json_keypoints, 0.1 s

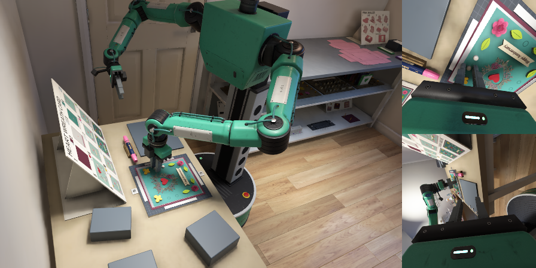R 487 -282 944, 29 85 -44, -15 -41 -90, 31. L 596 126 875, 0 0 -100, -3 100 0, 18. Base. Camera 1092 727 1666, -61 -50 -62, -71 69 14
{"right": {"points": [452.5, -384.2, 996.6, 490.8, -271.4, 967.2, 483.2, -292.4, 921.1]}, "left": {"points": [596.1, 126.9, 994.8, 595.9, 145.3, 874.7, 596.9, 107.6, 874.9]}, "base": [0.0, 0.0, 0.000]}

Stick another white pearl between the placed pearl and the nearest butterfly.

{"right": {"points": [452.3, -384.2, 996.7, 490.6, -271.5, 967.2, 483.1, -292.6, 921.1]}, "left": {"points": [596.0, 127.1, 1004.1, 596.0, 145.3, 884.0, 597.0, 107.6, 884.2]}, "base": [0.0, -0.1, 0.000]}
